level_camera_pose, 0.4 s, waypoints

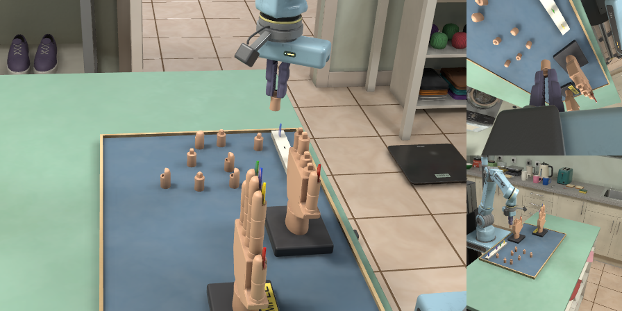R 87 487 1035, 0 100 0, 94 0 -35, 6. Camera 688, 2 51 86, 100 -5 0
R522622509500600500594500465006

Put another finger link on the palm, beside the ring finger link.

R529613484500600500600500501000
